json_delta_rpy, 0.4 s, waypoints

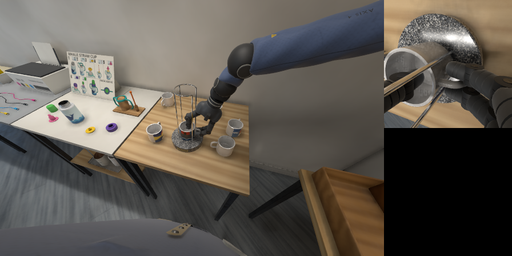R 545 158 869, -5 35 -93, 6 -93 -36, 27, tips 0 -43 177, 15 7 175, -15 7 175. Camera 131 26 1331, 65 25 -72, 35 -94 0

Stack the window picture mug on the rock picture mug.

{"arm": {"position": {"x": 0.6, "y": -5.4, "z": 16.0}, "thumb": {"thumb_x": 0.0, "thumb_y": -0.2, "thumb_z": 0.2}, "index": {"index_x": 0.0, "index_y": -0.1, "index_z": -0.8}, "middle": {"middle_x": 0.0, "middle_y": -0.5, "middle_z": 0.0}}}
